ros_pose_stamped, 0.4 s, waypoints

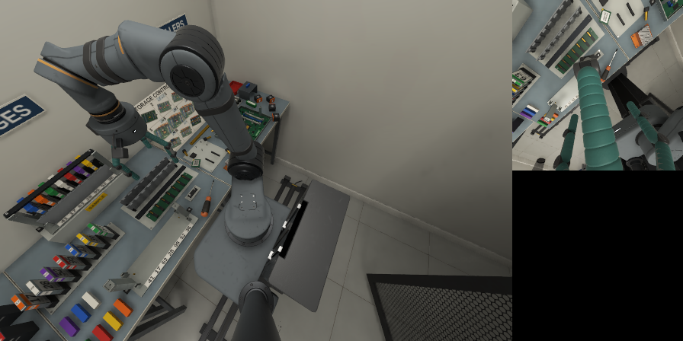R 420 2 349, -1 0 -100, 0 -100 0, 128. Base. Camera -27 112 824, 25 -44 -86, -87 -49 0
pose: {position: {x: 0.4199, y: 0.0017, z: 0.3488}, orientation: {x: -1.000, y: 0.001, z: 0.005, w: 0.001}}
gripper: {position: 0.1280}
base: {forward: 0.0000, left: 0.0000, turn_left: 0.000}

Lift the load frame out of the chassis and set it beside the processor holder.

pose: {position: {x: 0.4199, y: 0.0005, z: 0.3488}, orientation: {x: -1.000, y: 0.001, z: 0.005, w: 0.002}}
base: {forward: -0.0001, left: -0.0952, turn_left: -0.001}
